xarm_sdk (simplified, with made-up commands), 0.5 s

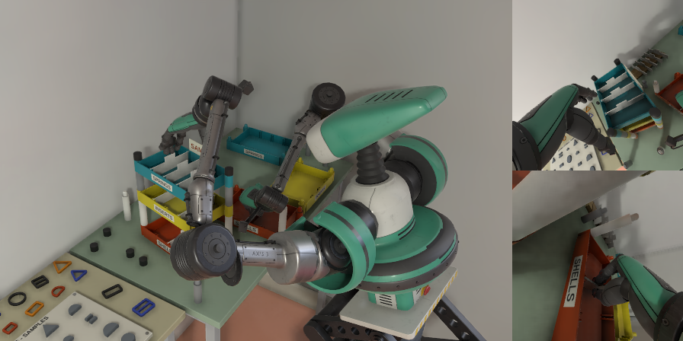R 459 -19 22, 9 -50 -86, 98 -11 17, 0, tips 10 39 124, 23 49 125, 6 54 125, -10 43 56, -22 42 50. L 459 236 335, 0 0 -100, -100 0 0, 96, tips 15 12 123, 21 -106 124, 4 -106 125, -13 -107 122, -28 -104 102. Base. Camera -305 1003 978, 51 -67 -53, -78 -62 3
right.set_servo_cartesian([458.7, -19.4, 21.8, 169.1, 28.4, 78.1])
right.set_gripper_position(0)
right.move_thumb(10.5, 38.6, 123.9)
right.move_index(23.3, 48.5, 125.0)
right.move_middle(6.4, 54.2, 124.9)
right.move_ring(-10.0, 43.3, 55.8)
right.move_little(-22.0, 41.9, 50.5)
left.set_servo_cartesian([459.4, 236.0, 335.1, 180.0, 0.0, -89.9])
left.set_gripper_position(850)
left.move_thumb(15.1, 12.0, 123.1)
left.move_index(21.1, -105.7, 124.2)
left.move_middle(4.0, -106.2, 125.3)
left.move_ring(-12.5, -106.9, 121.5)
left.move_little(-28.1, -104.4, 102.2)
base.move(0.0, 0.0, 0.0)

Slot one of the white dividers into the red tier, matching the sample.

right.set_servo_cartesian([459.4, -19.7, 25.3, 169.2, 28.4, 78.2])
right.set_gripper_position(34)
right.move_thumb(11.0, 36.0, 124.1)
right.move_index(24.0, 55.2, 127.0)
right.move_middle(6.4, 58.2, 124.9)
right.move_ring(-10.3, 42.8, 55.4)
right.move_little(-21.5, 41.5, 51.3)
left.set_servo_cartesian([459.6, 236.0, 335.1, 180.0, 0.0, -89.9])
